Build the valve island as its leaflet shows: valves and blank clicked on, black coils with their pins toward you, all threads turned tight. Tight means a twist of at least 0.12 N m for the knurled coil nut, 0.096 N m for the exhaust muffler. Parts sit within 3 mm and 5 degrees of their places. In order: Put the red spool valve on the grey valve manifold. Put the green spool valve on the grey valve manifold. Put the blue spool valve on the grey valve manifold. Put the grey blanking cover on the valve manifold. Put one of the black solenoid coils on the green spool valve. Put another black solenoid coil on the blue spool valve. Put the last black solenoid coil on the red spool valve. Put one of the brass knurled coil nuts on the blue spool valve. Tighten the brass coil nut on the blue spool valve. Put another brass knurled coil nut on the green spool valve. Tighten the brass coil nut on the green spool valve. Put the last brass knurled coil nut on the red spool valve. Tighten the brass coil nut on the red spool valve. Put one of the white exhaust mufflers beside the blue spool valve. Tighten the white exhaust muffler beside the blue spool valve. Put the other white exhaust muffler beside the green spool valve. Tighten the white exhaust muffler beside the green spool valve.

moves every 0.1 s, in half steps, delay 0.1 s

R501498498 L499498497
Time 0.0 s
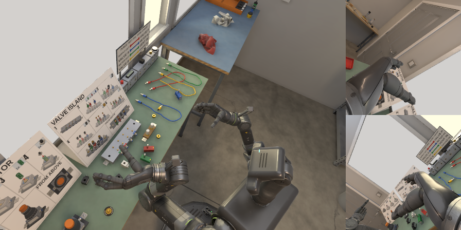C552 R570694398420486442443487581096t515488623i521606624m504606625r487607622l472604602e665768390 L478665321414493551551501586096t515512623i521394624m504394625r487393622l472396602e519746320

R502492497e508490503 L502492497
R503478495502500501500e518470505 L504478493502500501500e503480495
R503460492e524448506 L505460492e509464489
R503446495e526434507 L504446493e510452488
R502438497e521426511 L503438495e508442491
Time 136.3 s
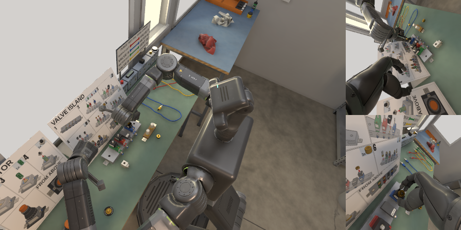C552 R481742412499600499523501597027t514526624i523568625m506568625r490540564l479539558e522669444 L446712344458589519459500409049t515485624i524421626m506421625r490460566l478461559e484689247

R502494501500444500500r500500502l500500502
R501496498500416500500r500500501e520470525
R503498499500400500500
R503496499500394500500i500499500e541466548
R503498499500394500500
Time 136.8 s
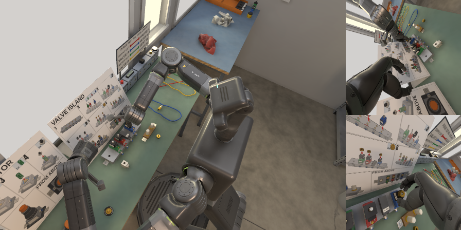C552 R481742412500600499458501591027t514526624i523568625m506568625r490540566l478539559e528662452 L446712344458589519459500409049t515485624i524421626m506421625r490460566l478461559e484689247

R503498499499394502500e557474559
R504498500499394502500
R506496502499394502500e570480557
R506498502500394500500
R504498500500396500500
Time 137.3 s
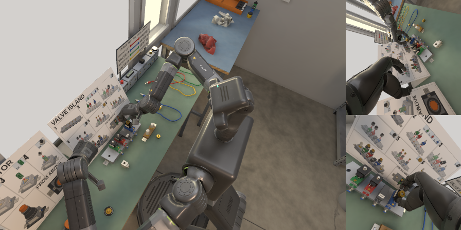C552 R482742412501600500402501521027t514526624i523567625m506568625r490540566l478539559e544657466 L446712344458589519459500409049t515485624i524421626m506421625r490460566l478461559e484689247

R503500502497408501500
R502500504497430501500e535502523
R501500503497458501500
hold
R501498503499496502500
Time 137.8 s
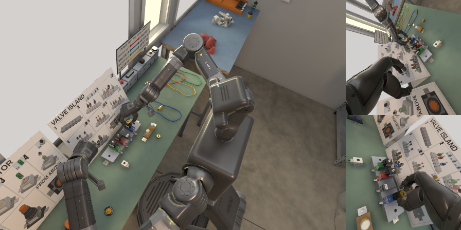C552 R482742412501600500405501469027t514526624i523567625m506568625r490540566l478539559e551656471 L446712344458589519459500409049t515485624i524421626m506421625r490460566l478461559e484689247

hold
R502498501500500500500
hold
hold
Rt501503500i500497500m500496500
Rt501509500i500492500m500490500
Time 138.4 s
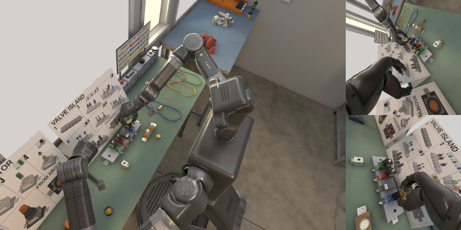C552 R482742412501600500405501469026t515526624i523567625m506567625r490540566l478539559e551656471 L446712344458589519459500409049t515485624i524421626m506421625r490460566l478461559e484689247

R504498500501500503500t501503500i500499500m500498500
R504498500501502503500t501516496i499493498m500493497r500500498l501500498
R504498500499510502500t503526489i498489495m500488493r500500497
R502498501500522500500t502521492i499491497m500489495l501500497
R500498500500542500500t501515495i499494498m500490496r500500497
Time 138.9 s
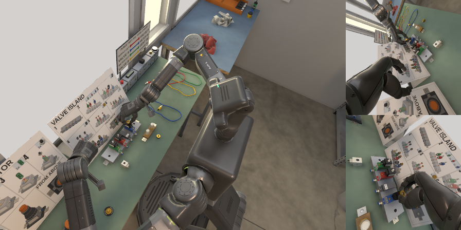C552 R482742412500600500403500475011t516535623i523560624m507563625r490540563l479539557e552658472 L446712344458589519459500409049t515485624i524421626m506421625r490460566l478461559e484689247

R500496500500560500500t501518493i499492498m499488495r500500497l500500498
R500498500500580500500t502522491i499491497m499486494l500500498e458522477
R500498500500592500500r500500497l500500498
R499498502502600501500t504524490i498490497m499485494l500501498
R499498502500602500500i498491497r500501497l500501498e428518442
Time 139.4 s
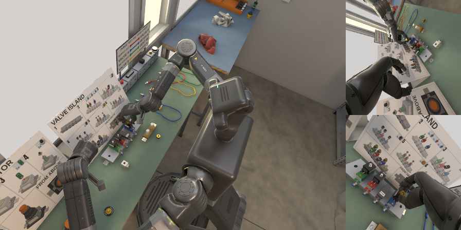C552 R481742411500600499413500550011t512535623i523557624m507564625r490540559l479540554e541664466 L446712344458589519459500409049t515485624i524421626m506421625r490460566l478461559e484689247

R501498503501602498500t507528488i498491497m499482492l500501498
R502498504501598498500t509532485i498490496m499480490l500501498
R502498504503584499500t512535482i498488495m498478489r500501499e452520450
R504496505503564499500t514534482l500501499
R504496505503538499500t516533483r499501499
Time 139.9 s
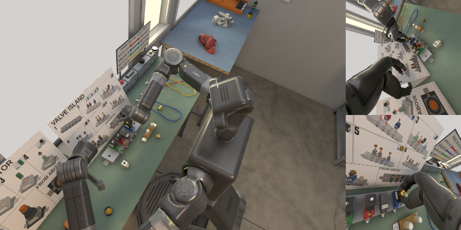C552 R481742411500600500462500592004t507538622i525556623m499559624r490541557l478541551e527669453 L446713344458589519459500409049t515485624i524421626m506421625r490460566l478461559e484689247

Rt512531484i496488495m506486493r499501499
R502496508500504500500
Rm505484492r500502499
Rt512524488i495486493m503481490
Rt505509497i497493497m501489495r500501500 Lt500495501i499505500m500504501
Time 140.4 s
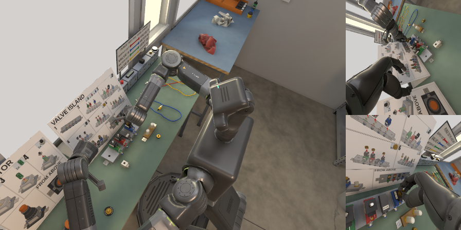C552 R481742411501600500469500595000t508547619i526558625m504563626r490543556l478542551e526669452 L446712344458589519459500409049t515485624i524421626m506421625r490460566l478461559e484689248

Rt499497501i500499500m499499500r500499500
Rt499496501i500501500m499501500 Lt500495500i500505500m500505500
Rt499495501i500502500m499502500r500499500 Lt500495500i500505500m500506500
Rt500496501i500503500m500503500 Lt500498499i500501499m500502499
Rt500496501i500503500m499503500 Lt500491498i500504499m500504498r500500498l500500499
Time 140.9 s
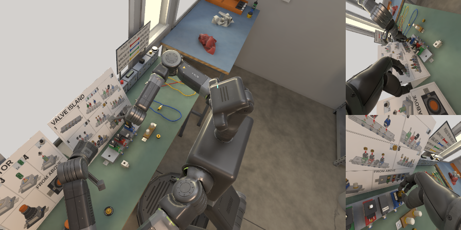C552 R481741412500600500469500595005t507542619i526559624m502565626r490542556l478542551e527669452 L446712344458589519459500409035t515478624i524428625m506428626r490460566l478461559e484689248

Rt503486503i499508500m501506499r500500503l500499503 Lt500501500i500501500m501501500r500501500l501500500
Rt506481504m502504499r500499503 Lt500494499i500504500m500504499r500500499l501500499
Rt509478505i498506501m503501499r500498507l501498506 Lt499502501i500500501m500500501r500500501l500500501
Rt510480505m503499500r500499505l500499503 Lt500496500i500502500m500502500
R502492501t504496502r500500504l500500503 L504494493500498500500t500503501i500499500m500499501l500500501
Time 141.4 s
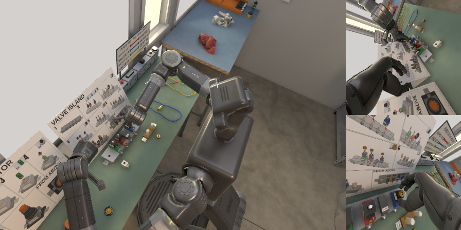C552 R481742412500600500469500595033t516521624i524568625m505569625r490540562l478540556e527670452 L446713344458589519459500409029t515475624i524430625m506430625r490460566l479461559e484689247

R502476501t500504500r500500502l500500502 L506486480498498499500
R507462514502494504500t498506499r500500502 L512484453497494498500
R515454536505486508500t498504499r500500502 L517488418493490500500
R517462566510478518500t499502500l501500501e555462555 L524494389491482503500
R514480592515472529500r500500501 L527496377490474508500
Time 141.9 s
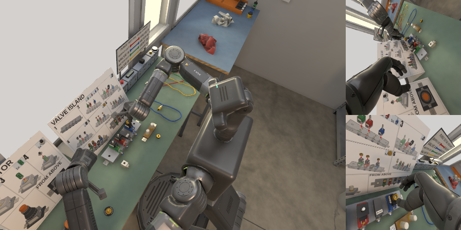C552 R482734419494600504461494592029t515525624i524568625m506568625r490540565l478540558e533664458 L448711329457589512466496406032t515477624i524430625m506430625r490460566l479461560e495681236

R509494611520466535500 L525496373495468504500e635394423
R507502621525462538500l500499501 L523498372500464496500e639400444
R513500623528460535500 L520500370507456485500
R527500620530460527500e647534578 L519502372511450479500
R542502615532462516500e670564569 L518514373516446472500
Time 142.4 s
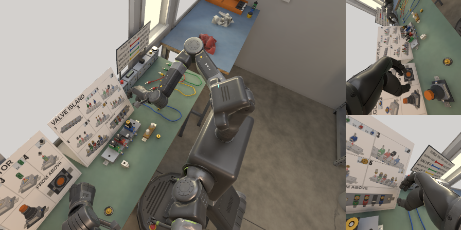C552 R484733448464592517440463571028t515525625i524568625m506568625r490540566l479539560e561665478 L454711296461592499499499400032t515477624i524430625m506430625r490460566l479461560e528658223

R554504616533462507500e689568551 L514524378518442464500
R565500609533464497500e688542526 L512542386517438459500
R577498598531466485500e683526504 L511562395514438459500
R585500586529468478500 L508584410508444465500
R585500579525470473500 L506600428505452474500
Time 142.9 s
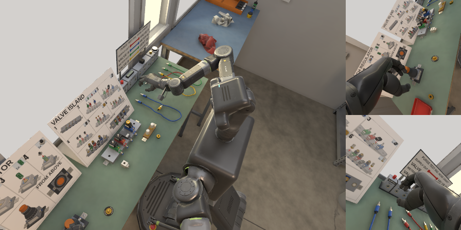C552 R502734474462588530420453538028t515525625i524568625m506568625r490540566l478539560e606675483 L458724268492600501550505413032t515477624i524430625m506430625r490460566l479461560e541652223

R574506569521474475500 L504600450501466484500
R559516564519476481500 L501594469498478492500
R538528551514482490500 L499574487497488498500
R518532531508490495500 L499552497
R506528513 L498534499
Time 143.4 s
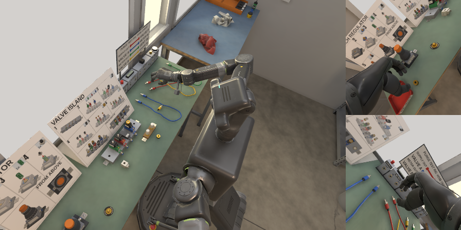C552 R515738487468588536410460516028t515525625i524568625m506568625r490540566l478539560e625677477 L460745260500600500565500424032t515477624i524430625m506430625r490460566l479461560e536656223

L498528499498500499500
R499504502500500500500 L500522500
L500512500
hold
hold
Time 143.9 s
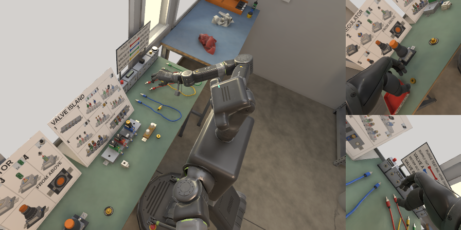C552 R516740488468588536410460516028t515525625i524568625m506568625r490540566l478539560e625677477 L460749260500600500565500424032t515477624i524430625m506430625r490460566l479461560e534657222

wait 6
R496500502 L495500504
hold
R496502502
hold
hold
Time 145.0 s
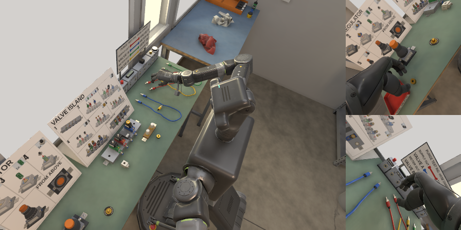C552 R515740488468588536410460516028t515525625i524568625m506568625r490540566l478539560e624677478 L459750260500600500565500424032t515477624i524430625m506430625r490460566l479461560e533658222

hold
L499512502502500501500
L502528501
L502542501
L500546500
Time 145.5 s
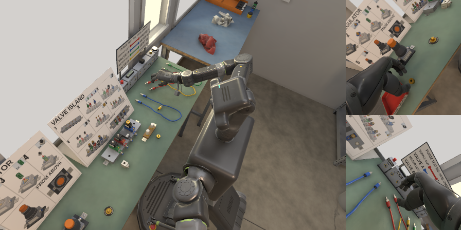C552 R515740488468588536410460516028t515525625i524568625m506568625r490540566l478539560e624677478 L460755260500600500565501424032t515477624i524430625m506430625r490460566l479461560e532660222

L497542501
L499534502t500497500i500502500m500503500
L499526502t500491500i500508500m500509500
L499518502i500509500
L499510502t500494499i500502500m500503499r500500499l500500499
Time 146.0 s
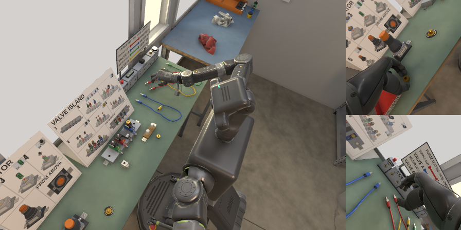C552 R515740488468588536410460516028t515525625i524568625m506568625r490540566l478539560e624677478 L459763260500600500565501424018t515470625i524436625m506437626r490460566l479461560e528664222

Lt500499500i500501500m500502500r499500500l500501500
L499500502i500502500
Lt500492498i499505499m500505499r500500499l500500499
Lt501484495i499508498m500508497r501500497l501500497
Lt502479493i499509497m500510496
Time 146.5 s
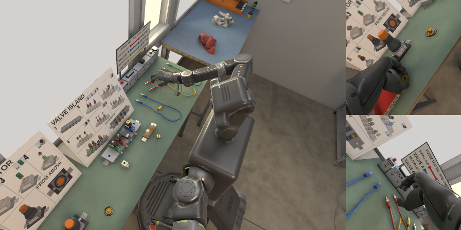C552 R515740488468588536410460516028t515525625i524568625m506568625r490540566l478539560e624677478 L459763260500600500565500424013t515467624i523439625m506439625r490460565l479461558e528665222

Lt502481493m500509495r500500497l501499497
Lt502481493i498510497m499511495r500500497
Ll501499498
Lr500500497l500500498
Lm500510496l500500498
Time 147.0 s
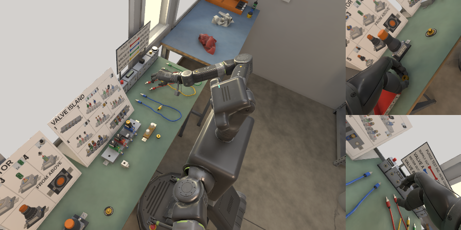C552 R515740488468588536410460516028t515525625i524568625m506568625r490540566l478539560e624677478 L460763260500600500565501424011t516466624i523439625m505440625r490460560l479460554e528665222

hold
Lr500499498l500499498e509510497
Le515520495
Le520524494
Lr499499498l500499499e520526494
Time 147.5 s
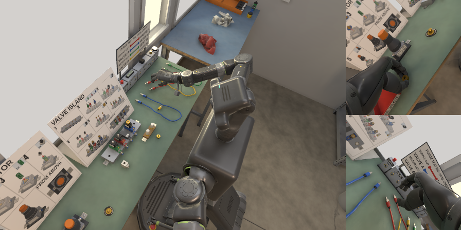C552 R515740488468588536410460516028t515525625i524568625m506568625r490540566l478539560e624677478 L459763260499600500565501424011t516466624i523439625m506440625r491459558l479459552e531668221

Le522528495
Le519528496
Lt501482493r500498499e524534496
Le524534496
Le524542499
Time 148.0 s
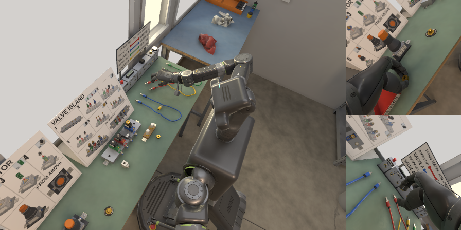C552 R515740488468588536410460516028t515525625i524568625m506568625r490540566l478539560e624677478 L459763260499600500565501424011t515466623i523439625m506439625r490457556l478458551e536676220

Le524542499
Re503502499 Le525546502
Le524544504
L499496502e523546505
L499484502e519526503
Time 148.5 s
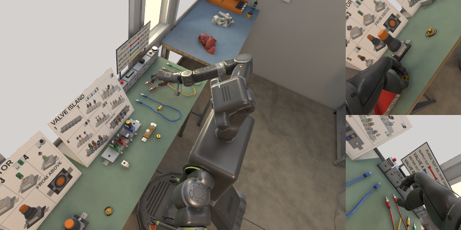C552 R515740488468588536410460516028t515525625i524568625m506568625r490540566l478539560e624677478 L460763260500600500565500424011t515466623i523439625m506439625r490457556l478458551e542687221

L499470502e516508501
L498458503e513494499
L498452503e510494499
L498442506e513492499
L499430513500498500500e513490499
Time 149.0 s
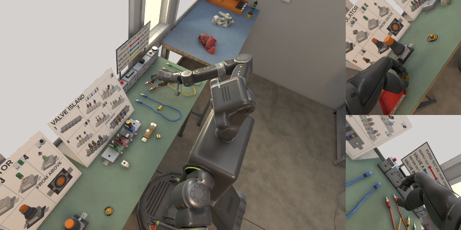C552 R515740488468588536410460516028t515525625i524568625m506568625r490540566l478539560e624677478 L459751261499600500565501424011t515466623i523439625m506439625r490457556l478458551e545687221

L496416524e508490498
L493404536501498503500
L486400558502496508500
L476404577504492512500
L464418596507490519500e462494499
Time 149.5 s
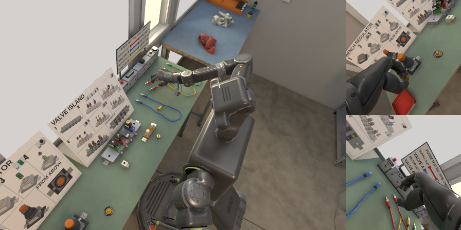C552 R515740488468588536410460516028t515525625i524568625m506568625r490540566l478539560e624677478 L457730272494600501568505427011t515466623i523439625m506439625r490457556l478458551e544684220

L454436604508488524500e452496500
L447454608509484530500e437492505
L443466613513480532500e425488509
L447478616515476529500e411494516
L453484620517474525500e397492524
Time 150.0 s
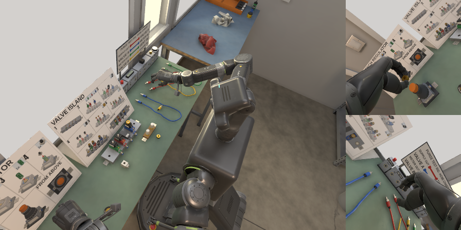C552 R515740488468588536410460516028t515525625i524568625m506568625r490540566l478539560e624677478 L443719302469595507575530441011t515466623i523439625m506439625r490457556l478458551e527682222

L467490621517470518500t503483494i498511496
L481496621518464512500
L493498622520458506500
L499498626522452500500
L511498626523446491500
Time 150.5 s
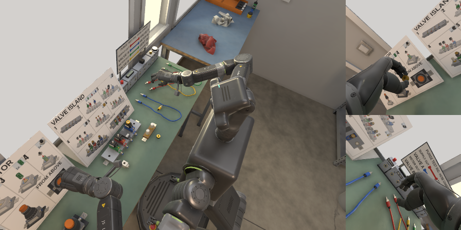C552 R515740488468588536410460516028t515525625i524568625m506568625r490540566l478539560e624677478 L439718330460591510586541470011t515466624i523440625m506440625r490457556l478458551e490670240

L524498625521440485500
L541498617518436476500e382468705
R500498500 L561498608515434467500e417472706
Re501500498 L573498600509430460500e452462700
L578498593504428460500e481448688
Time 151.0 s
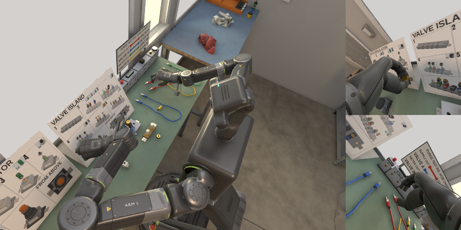C552 R515740488468588536409461516028t515525625i524568625m506568625r490540566l478539560e624677478 L451718358476597506594522526011t515466624i523440625m506440625r490457556l478458551e464662288

L573504590501426462500e506440678
L564516589500424467500e525446664
L548536581499430476500e536462647
L529558566500442486500e532492616
L513568542500460493500
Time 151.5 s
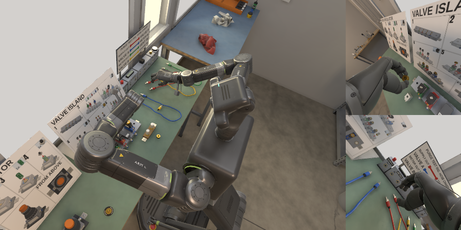C552 R515740488468588536410460516028t515525625i524568625m506568625r490540566l478539560e624677478 L466725379498600499566502575011t515466624i523439625m506440625r490457556l478458551e469652327

L504566519502478497500
L501552506501492498500
L498540499
L501526498
hold
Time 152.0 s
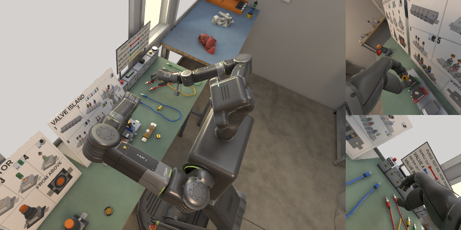C552 R515740488468588536409461516028t515525625i524568625m506568625r490540566l478539560e624677478 L467738382500600499558501582011t515466624i523440625m506440625r490457556l478458551e469660333

hold
hold
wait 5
L500498496
L502498494
hold
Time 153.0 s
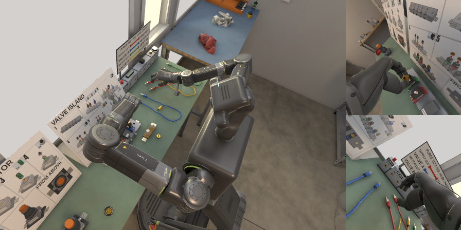C552 R515740488468588536410461516028t515525625i524568625m506568625r490540566l478539560e624677478 L467738382500600499558501581011t515466624i523440625m506440625r490457556l478458551e469660333

hold
Lt501483494
L500506500499500502500
L502514501496500502500
L502518501496500502500
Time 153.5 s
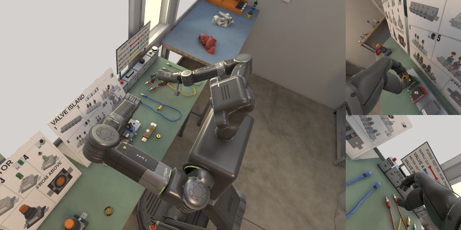C552 R515740488468588536410461516028t515525625i524568625m506568625r490540566l478539560e624677478 L467740382499600497558503581011t515466624i523440625m506440625r490457556l478458551e470661334

L500514500
L499508497
hold
hold
hold
Le497516498
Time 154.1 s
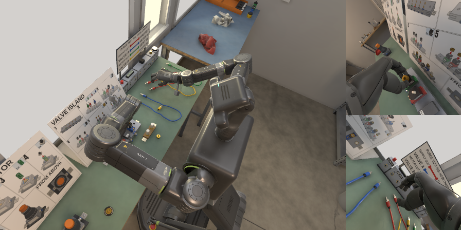C552 R515740488468588536410461516028t515525625i524568625m506568625r490540566l478539560e624677478 L467742382498600497558504581011t515466624i523440625m506440625r490457556l478458551e470662335

Le491538492
Le488554485
Le490558486
L501500498500520500500
L501500498500546500500
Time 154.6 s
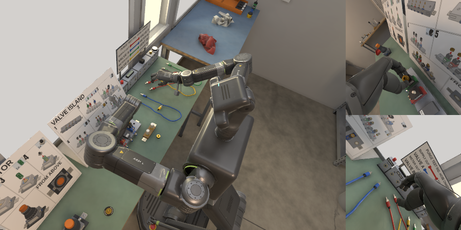C552 R515740488468588536409461516028t515525625i524568625m506568625r490540566l478539560e624677478 L467742382499600497559503581011t515466624i523440625m506440625r490457556l478458551e467672332

L501498498500576500500
L500498496502598501500
L500498496502614501500
L500498496500616500500e483464415
L499498497500616500500
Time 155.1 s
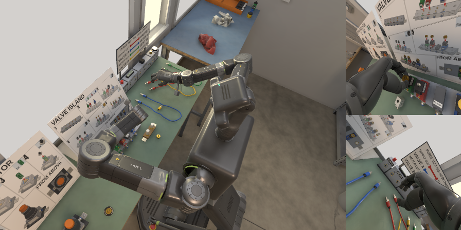C552 R515740488468588536410460516028t515525625i524568625m506568625r490540566l478539560e624677478 L467742382497600499600504508011t515466624i523440625m506440625r490457556l478458551e464665317

L499498497500616500500e492470395
L499498497500618500500
L499500497500618500500e505476393
L499500497501614498500
L499500497501610498500e517448449
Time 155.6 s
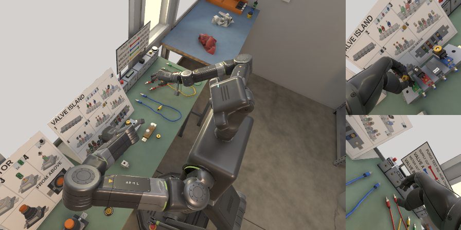C552 R515740488468588536410460516028t515525625i524568625m506568625r490540566l478539560e625677478 L467742382497600501567503426011t515466624i523440625m506440625r490457556l478458551e464659293

L499500497503586499500
L498498499503550499500
L500498500501526498500
L500498500500518500500
L501498498500516500500
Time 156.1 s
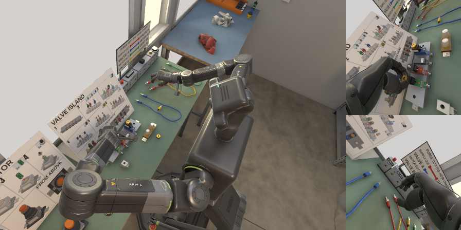C552 R515740488468588536410461516028t515525625i524568625m506568625r490540566l478539560e625678478 L467742382499600503519503402011t514466624i523440625m506440625r490457556l478458551e467648293

L501500498500516500500
L500498500500516500500t503482494
L497498498500516500500e507476522
L497498498500516500500e495510492
L498498499500516500500
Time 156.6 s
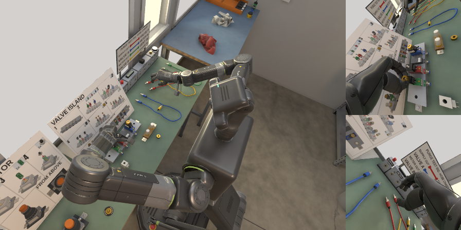C552 R515740488468588536410460516028t515525625i524568625m506568625r490540566l478539560e624677478 L467742382499600503504503400011t515467624i523440625m506441625r490457556l478458551e468643298

L501498498502518501500
L501498498502518501500
L501498498500518500500
L500498500500522500500
L498500499500540500500
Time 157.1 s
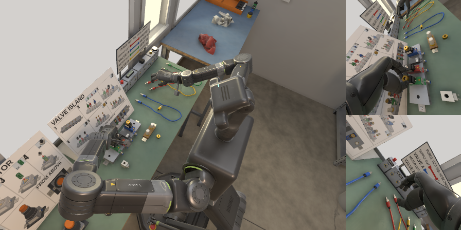C552 R515740488468588536410461516028t515525625i524568625m506568625r490540566l478539560e624677478 L467742382499600503490503401011t515467624i523440625m506441625r490457556l478458551e465655289

L499500497500558500500
L499498497501572498500
L498498499501588498500
L498500499501604498500e490552567
L500498500500614500500
